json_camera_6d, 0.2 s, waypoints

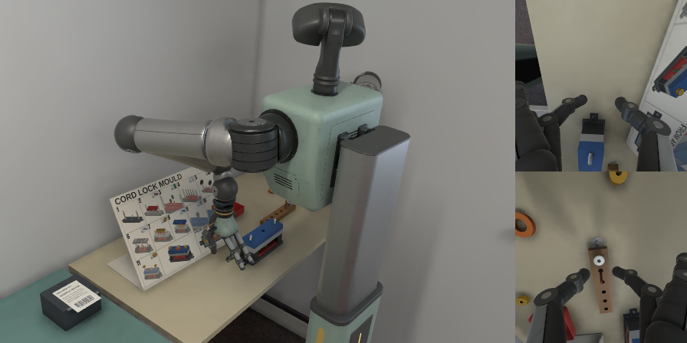R 136 84 1990, -5 91 41, 78 29 -55, 33, tips 0 -26 145, 23 103 129, 0 25 147, -23 101 131. L -115 259 1560, -8 90 43, -80 -32 51, 42, tips 0 30 145, 23 -102 129, 0 -29 147, -23 -100 131. Base. Camera 1018, 8 -90 -44
{"right": {"position": [0.136, 0.084, 1.990], "rotation": [0.623, -0.293, 0.725, 0.780, 0.290, -0.554], "gripper": 0.033, "thumb": [0.000, -0.026, 0.145], "index": [0.023, 0.103, 0.129], "middle": [0.000, 0.025, 0.147], "ring": [-0.023, 0.101, 0.131]}, "left": {"position": [-0.115, 0.259, 1.560], "rotation": [-0.596, 0.306, -0.742, -0.799, -0.318, 0.510], "gripper": 0.042, "thumb": [0.000, 0.030, 0.145], "index": [0.023, -0.102, 0.129], "middle": [0.000, -0.029, 0.147], "ring": [-0.023, -0.100, 0.131]}, "base": [0.000, 0.000, 0.000]}

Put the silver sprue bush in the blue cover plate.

{"right": {"position": [0.136, 0.091, 1.996], "rotation": [0.624, -0.297, 0.723, 0.780, 0.293, -0.553], "gripper": 0.033, "thumb": [0.000, -0.027, 0.145], "index": [0.023, 0.102, 0.129], "middle": [0.000, 0.024, 0.146], "ring": [-0.023, 0.103, 0.129]}, "left": {"position": [-0.115, 0.259, 1.560], "rotation": [-0.596, 0.307, -0.742, -0.799, -0.318, 0.510], "gripper": 0.042, "thumb": [0.000, 0.031, 0.145], "index": [0.023, -0.102, 0.130], "middle": [0.000, -0.029, 0.147], "ring": [-0.023, -0.103, 0.128]}, "base": [0.000, 0.000, 0.000]}
